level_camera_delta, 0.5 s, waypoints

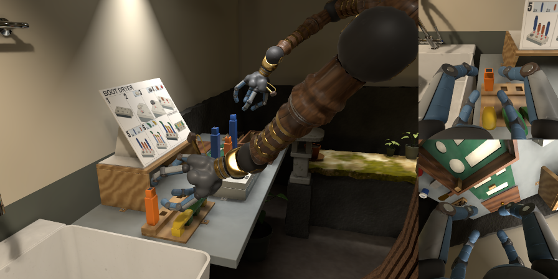R 175 287 1618, -45 84 31, -88 -48 2, 70, tips 0 -45 178, 45 0 179, 0 45 179, -45 0 179. L -137 394 867, -85 41 32, -2 -64 77, 70, tips 0 45 179, 45 0 179, 0 -45 179, -45 0 179. Base. Camera 555, -1 28 96, 100 3 0

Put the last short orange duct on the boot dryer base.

R500500500500500500499t500500500i500500500m500500500r500500500 L452540522500498499500i500500500m500500500r500500500 B500500500
